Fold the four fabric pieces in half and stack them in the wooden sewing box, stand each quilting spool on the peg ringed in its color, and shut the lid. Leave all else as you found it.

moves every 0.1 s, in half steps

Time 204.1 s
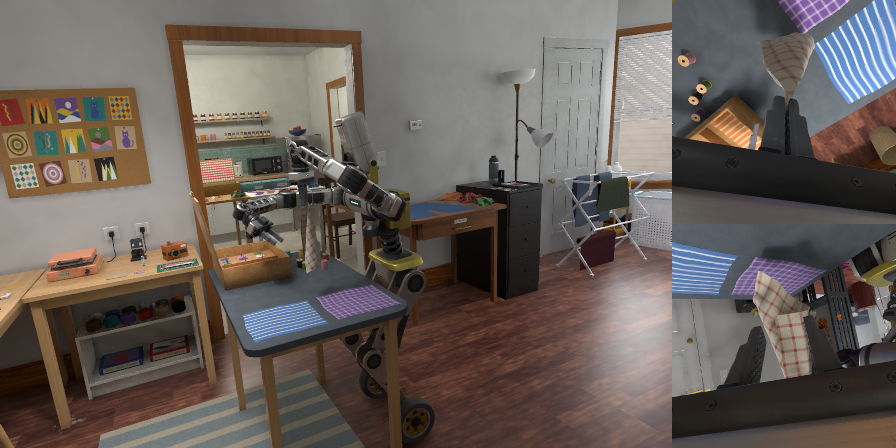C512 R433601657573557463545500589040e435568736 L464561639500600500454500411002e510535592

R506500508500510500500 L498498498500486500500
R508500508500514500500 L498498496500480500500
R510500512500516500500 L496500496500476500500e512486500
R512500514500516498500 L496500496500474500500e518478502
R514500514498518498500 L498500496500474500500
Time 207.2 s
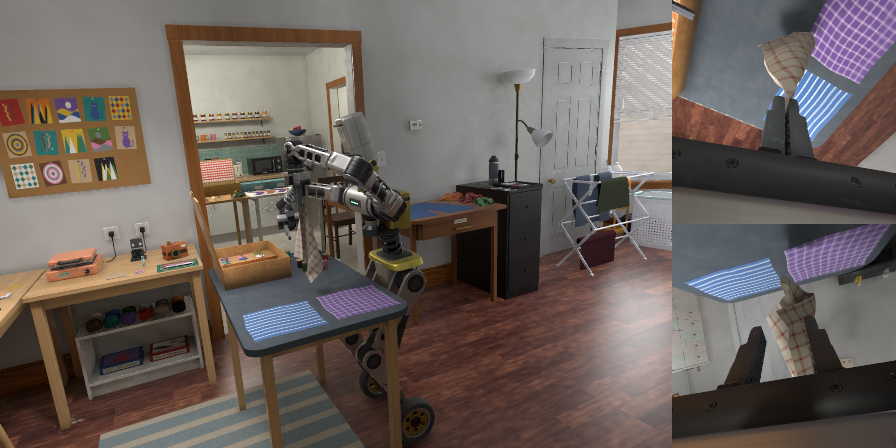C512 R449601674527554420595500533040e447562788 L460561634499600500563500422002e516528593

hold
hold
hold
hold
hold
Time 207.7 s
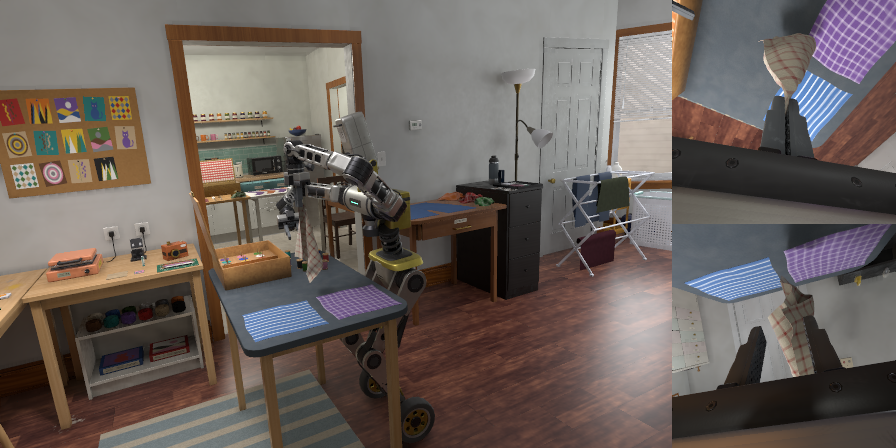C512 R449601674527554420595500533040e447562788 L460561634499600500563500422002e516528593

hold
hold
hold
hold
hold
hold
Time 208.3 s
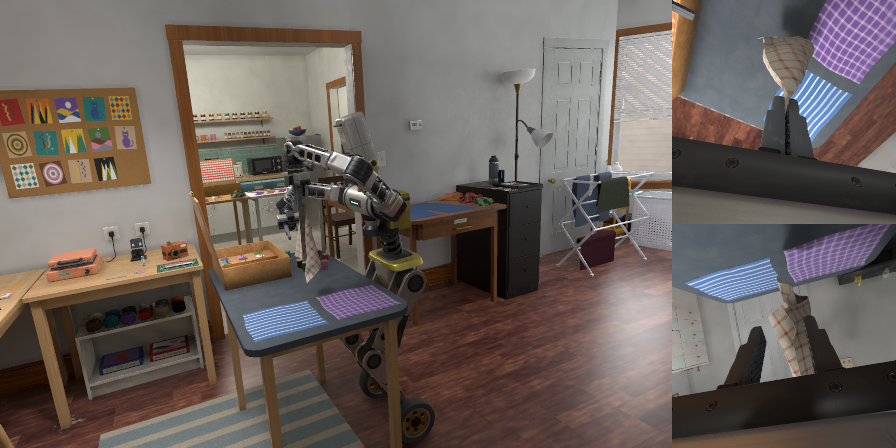C512 R449601674527554420595500533040e447562788 L460561634499600500563500422002e516528593

R500500494500496500492
R498500484498492500500
R496500476498488500500 L500500498
R499500472500484498500
R499500468500480498500
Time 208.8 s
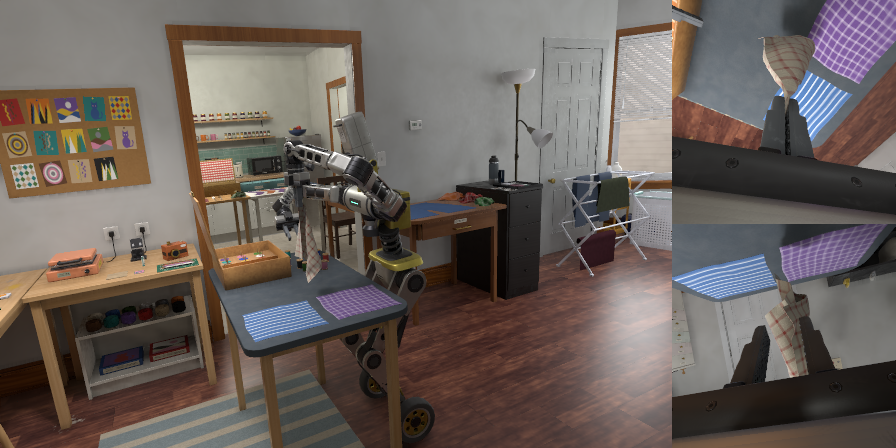C512 R448601669535553423591500541032e443564782 L460561634499600500563500422002e516528593

R501500464498478500500
R503498464498478500500
R507498466498480498500
R509500468498480498500
R509502468498478500500
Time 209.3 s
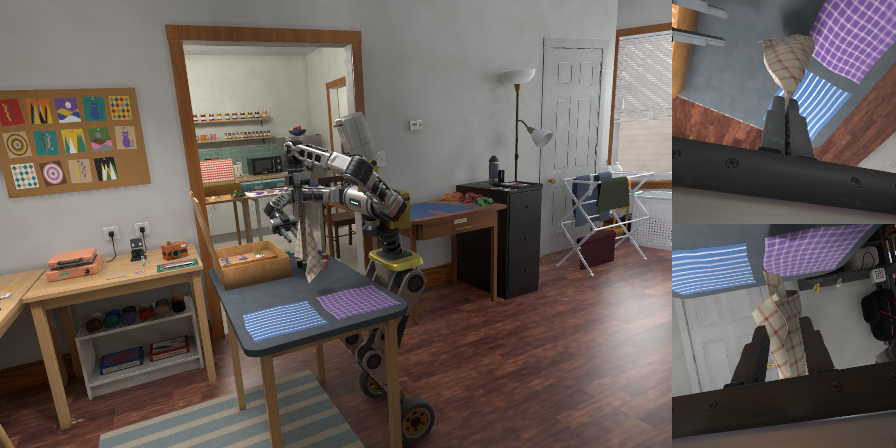C512 R450601659551551431581499559032e437568768 L460561633499600500563500422002e516528593

R509500468498478500500e487504446
R511500470498480500500e491500452
R515504472 Le502494502
R517508472
R518514474500500500500
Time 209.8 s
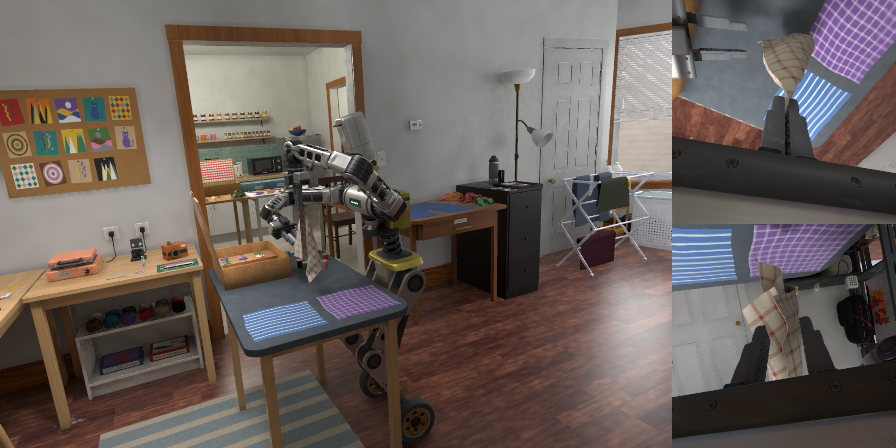C512 R453602651560550438572500569032e435568756 L460561634499600500562500422002e516527594

R522520476
R522520478
R522520482
R516516488
R512512492
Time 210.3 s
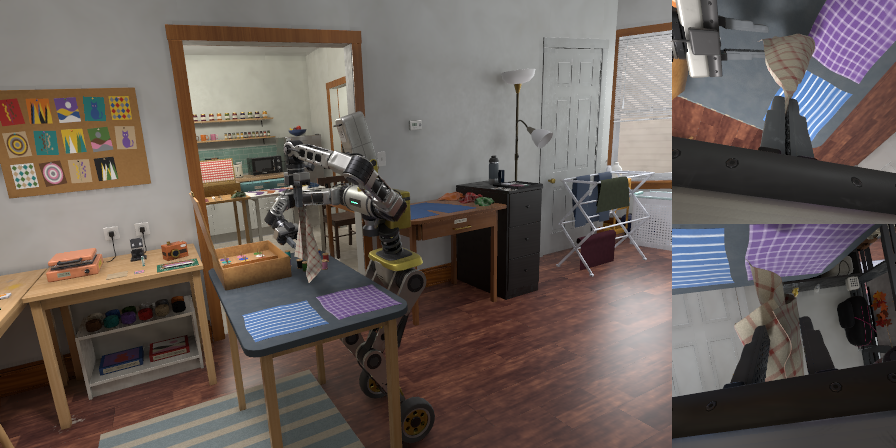C512 R458607646560550438572500570032e434571751 L460561633499600500563500422002e516527593

hold
R502502498
hold
hold
hold
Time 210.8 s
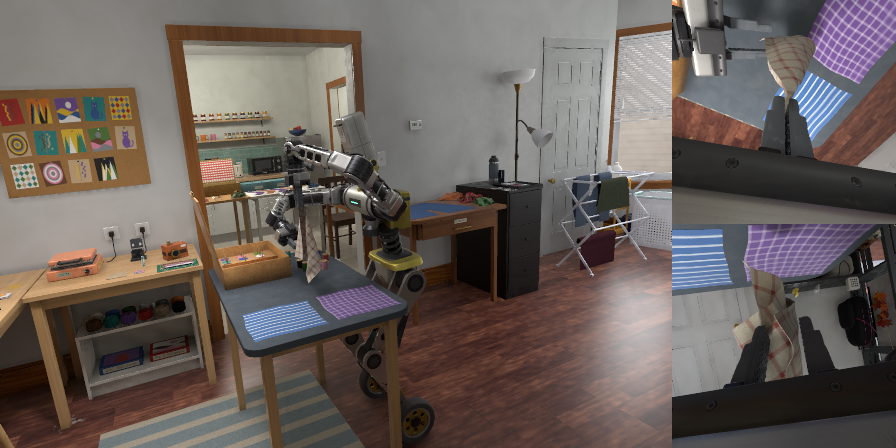C512 R460608645560550438572500570032e434571750 L460561633499600500563500422002e516527593

hold
hold
R500500500500500500468
hold
hold
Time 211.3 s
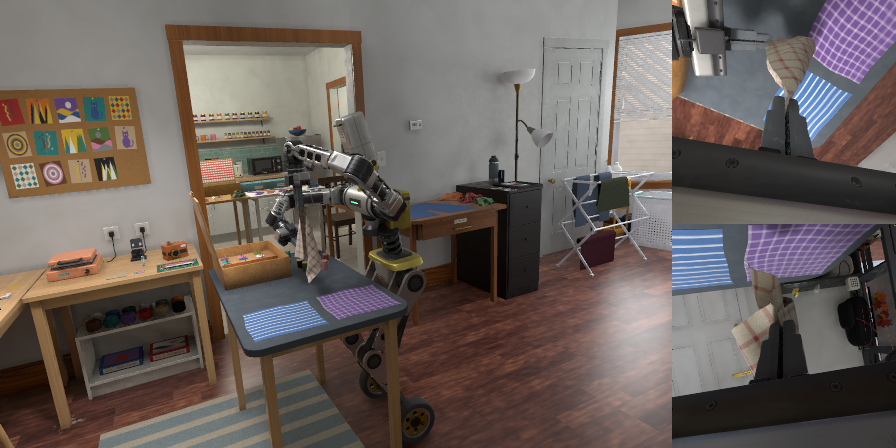C512 R460608645560550438572500570002e434571750 L460561633499600500563500422002e516527593

hold
hold
hold
hold
R498498504502500502500 L500500500500496500500
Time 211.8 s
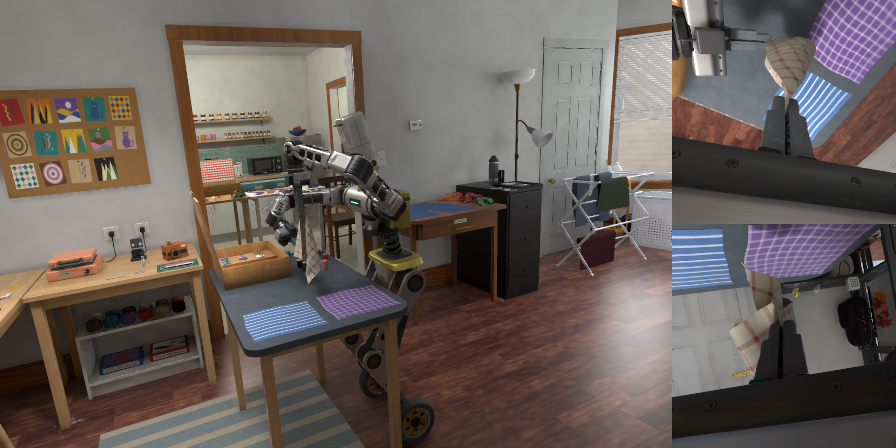C512 R460608645560550438572500570002e434571750 L460561633499600500563500422002e516527593

R496496510504502504500 L500500498500490500500
R492494514506504506500 L500502498500486500500
R490492518508504506500 L500502496500482500500
R486490522510504508500 L500504496500478500500
R482488524512506510500 L500506496500474498500
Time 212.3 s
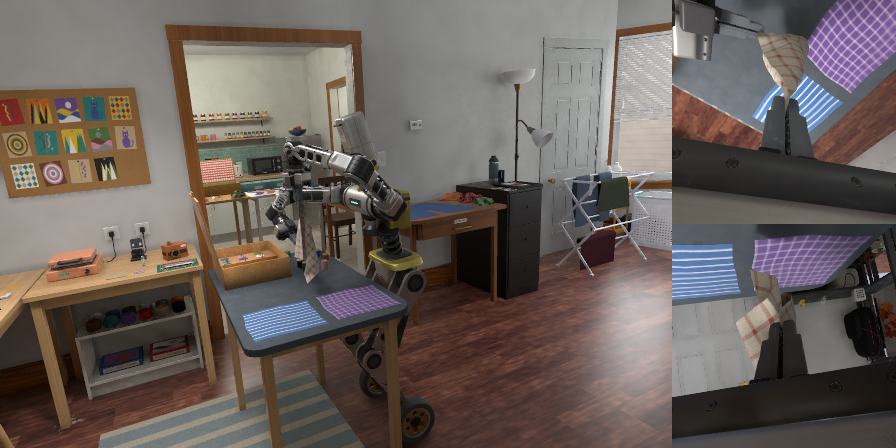C512 R457606649555557439574500567002e435565754 L460562633499600500573501432002e517527593

R482486524514506510500 L500508494500474498500
R482486522514506510500 L500508494500474500500
R480486522512506512500 L500510494500474500500e508496500
R478484522512506512500 L498510494500474500500e508494502
R478484522514508512500 L498512496500476502500
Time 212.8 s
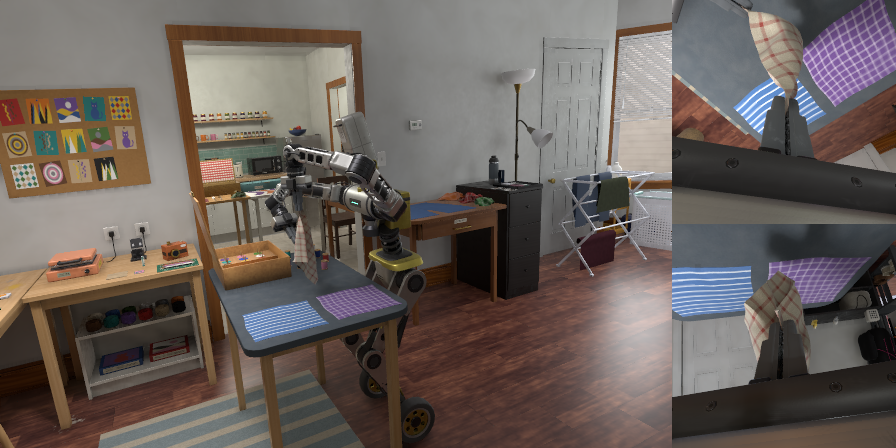C512 R451602656543571445579500562002e436555757 L459565631500600500589500455002e518527593

R476484520516508514500 L496514494500476504500
R474484519516508514500 L492516492502474504500
R470482519516508516500 L488518490502474504500
R466482517514510516500 L482522490500476506500
R464482515514510516500 L480524488500476506500
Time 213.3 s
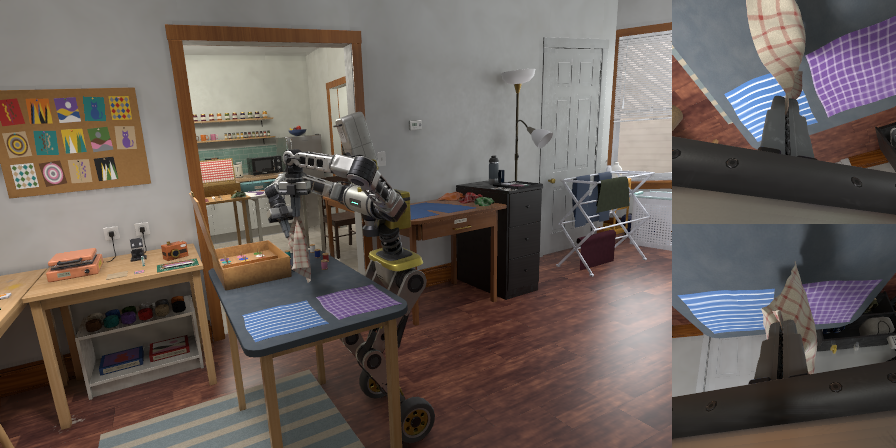C512 R442597661527584452583504555002e440545758 L456570629495600500597505477002e519528591

R464480513516508516500 L478526488502474506500
R462480513516508516500 L476526486502474506500e498502498
R460482513516510516500 L476524486502476504500
R460484511516510516500 L474522488500476506500
R462486509516510516500 L472524485500474506500
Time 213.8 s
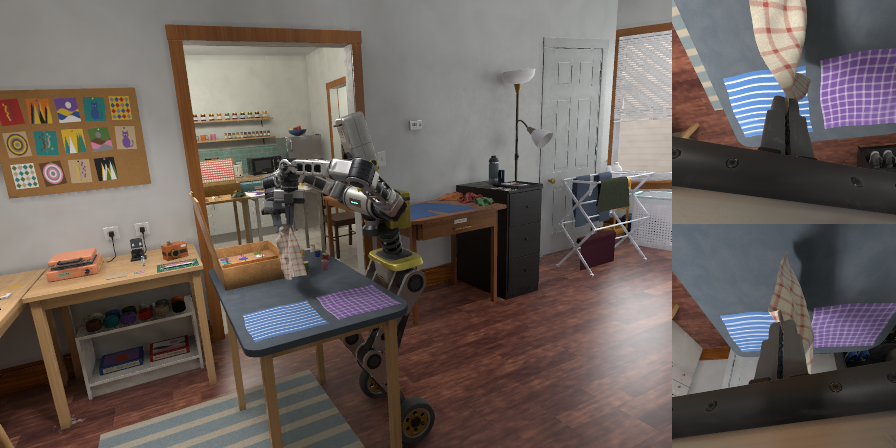C512 R431592665510593464587509549002e443537755 L449577625490600499600510502002e518530591

R460486509516510516500e514468476 L472522485500476506500
R458486507516508516500 L472520485498476506500
R458486505518508516500 L468520483498474508500
R456488505518510518500 L464520483498474508500
R456490503518510518500 L464520483498476508500
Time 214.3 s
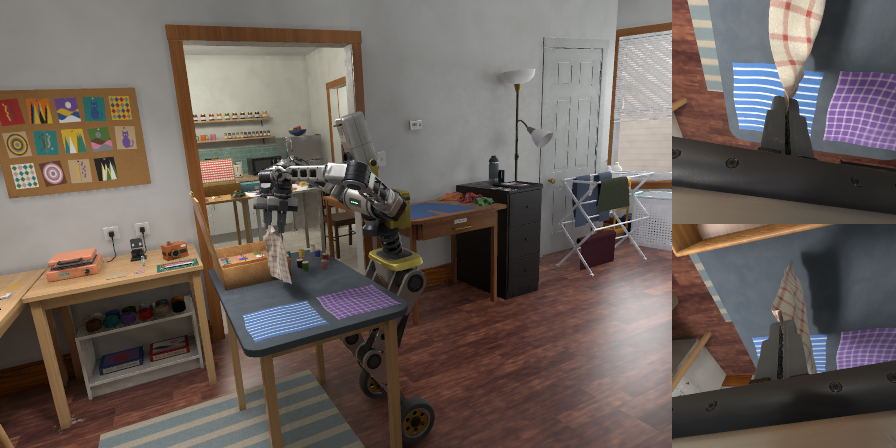C512 R420588667492598480589516543002e446530747 L441583620485599495595516525002e515531591

R456492503516508514500 L464518483500478506500e486502512
R460492501514508512500 L466516483500480506500
R468494501512506512500 L472510487498484506500
R478494500508504510500 L480508492498488504500
R488496500 L490504496500492502500
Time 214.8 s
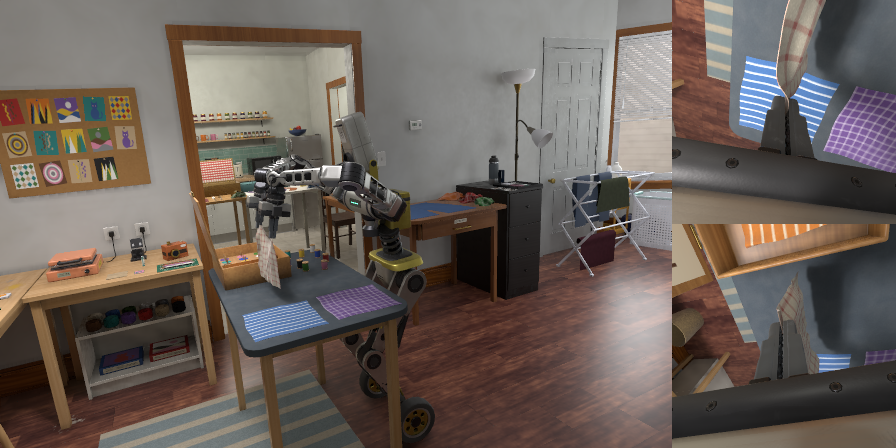C512 R411586667482598491589521541002e448528739 L433586617481598492590520539002e510532594

hold
R500500500500502500500
hold
hold
L500500500
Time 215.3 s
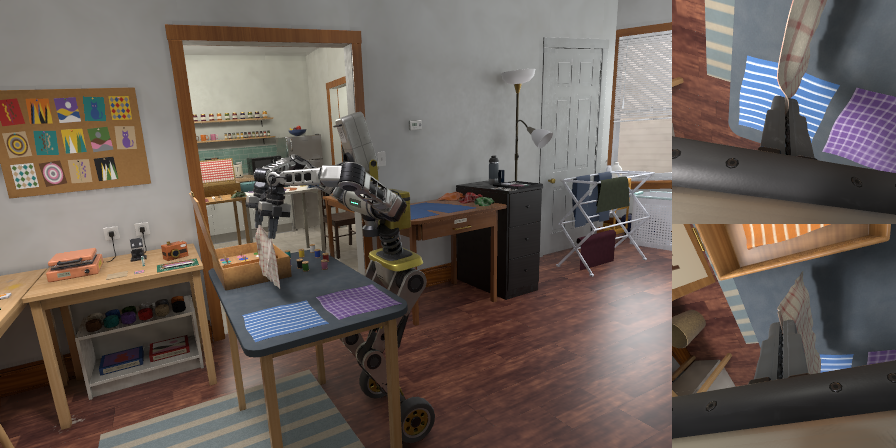C512 R411586667481598492589521540002e448528739 L433586617481598492589521540002e510532594

hold
R490502494 L490500496
R476502490500500502500 L478502490
R462504483 L462504483498500502500
R452506479498500504500 L452504479498500504500
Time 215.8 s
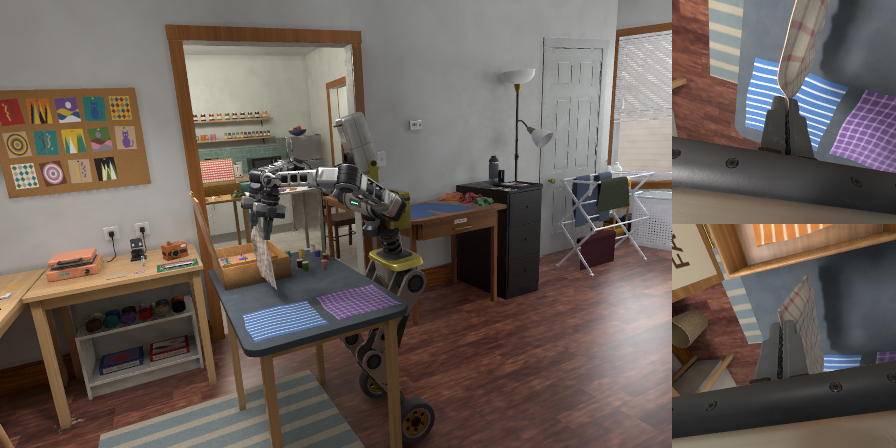C512 R405587664480598491589522540002e447531735 L427586614480598491589522540002e507534596

R448508477 L448510479498500506500
R450512477498500506500 L450514479498500506500e472514517
R458516481498500506500 L458516481498500506500e476512516
R466520485498500506500 L466518485498500506500e482514510
R480522492496500506500 L480522492498500506500
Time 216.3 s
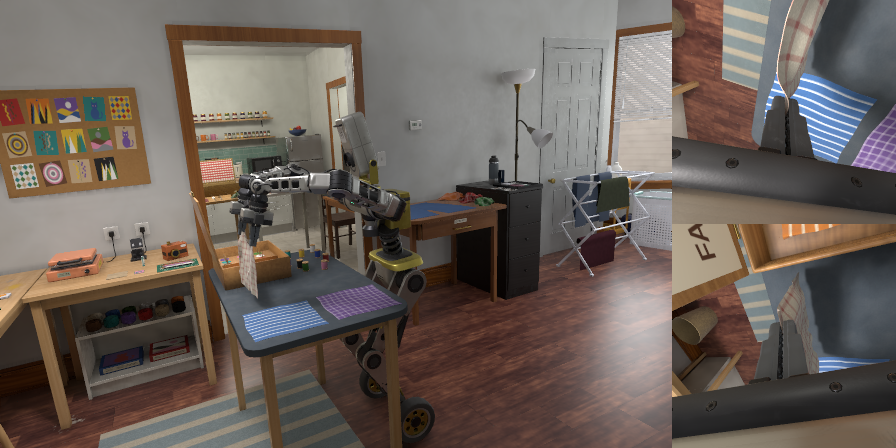C512 R394590659476597490588526539002e445538726 L416590609476597490588526539002e500538600

R492526496 L492526496498500504500
R504534502498500504500 L506534500498500504500
R514546506498500506500e496494520 L514544506498500506500
R520548508498500506500 L520548508
R522544510498500504500 L524546510498500504500
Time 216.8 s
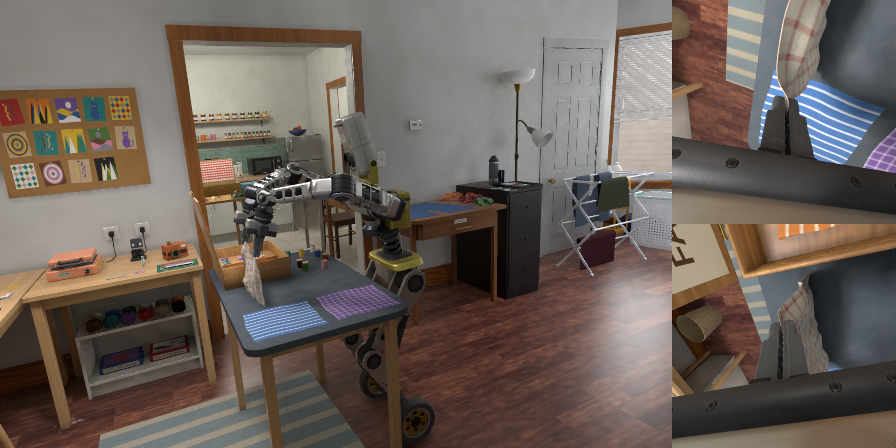C512 R396602660471595487587531539002e444538730 L418602610472595488587531539002e502541596

R524542510498500504500 L526544512498500506500e516498484
R528540513498500504500 L528540513498500506500
R530538515498500504500 L530538513498500504500
R532538515498500504500e492506526 L532538513498500504500
R532538515496500506500e492508524 L532538513498500504500
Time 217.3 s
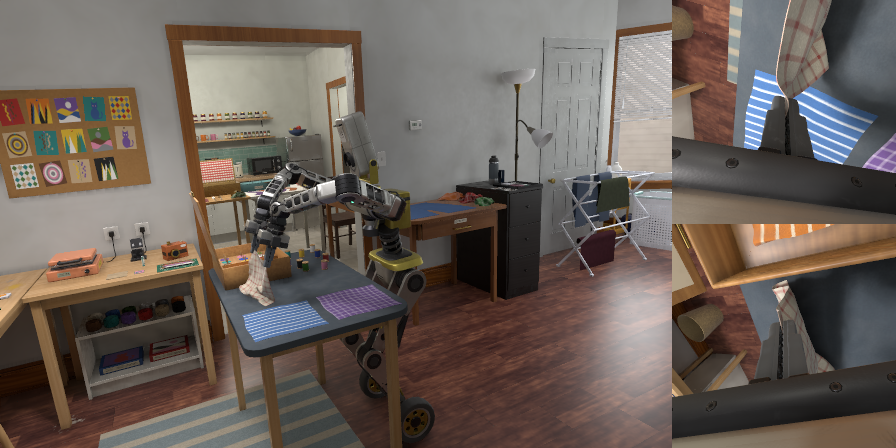C512 R404613664467593485585536538002e443538736 L427613614467593485585536538002e506541591

R532538515e494508520 L532536515498500506500
R532536515498500504500e492512518 L532536515498500506500e512520480
R532536513498500506500e494510514 L532534513498500504500e510524480
R532536513498500506500e498504508 L532536513498500504500
R534536517498500504500e494510510 L532536515498500504500
